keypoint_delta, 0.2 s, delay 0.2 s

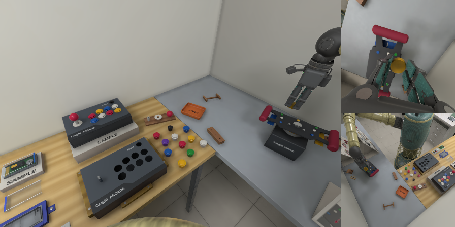R 516 370 509, 0 100 2, 67 -1 74, 36. Base. Camera 575, 0 65 76, 100 0 0

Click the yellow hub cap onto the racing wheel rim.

R505514441505500503494502491
